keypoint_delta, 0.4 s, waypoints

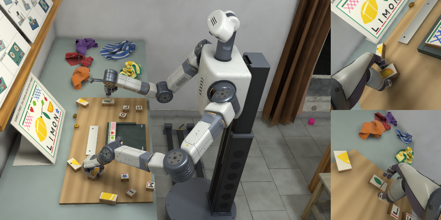R -245 1150 1605, 0 100 -1, -14 1 99, 52, tips 15 13 125, 24 80 126, 6 80 125, -10 40 66, -21 39 60. L -238 1199 1067, 0 100 1, 94 0 -34, 31, tips 15 -25 124, 23 -71 125, 7 -71 125, -10 -42 57, -22 -41 51. Base. Camera 2029, 4 61 79, 100 -7 0

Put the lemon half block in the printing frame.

R498523512495502496503500506t500500500i500500500r500500499l500499500 L500499501485501505514501494t502479494i499511498m499510497r499499500l500500500 B500500500
